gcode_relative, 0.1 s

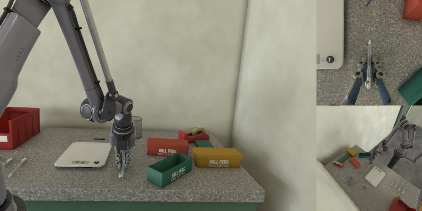R 385 -220 21, 33 0 -94, 1 -100 0, 9. Camera -330 -278 371, 98 -7 -19, -6 -100 5

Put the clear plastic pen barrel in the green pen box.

G91 G1 X0.0 Y0.1 Z2.9 A0.0 B0.0 C0.0 S5.8
